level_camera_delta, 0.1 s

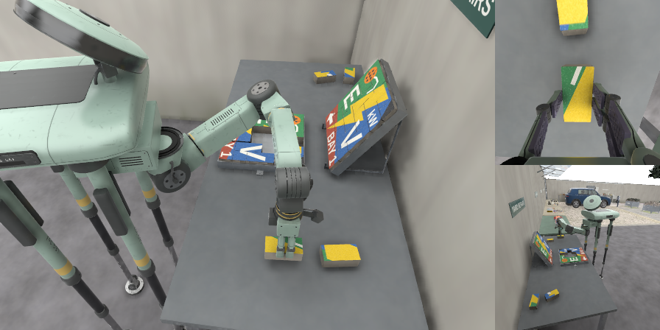R 89 763 465, 0 100 0, -6 0 -100, 51. Base. Camera 858, -1 71 71, 100 2 0

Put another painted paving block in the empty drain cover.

R501482533500500500490 B500500500
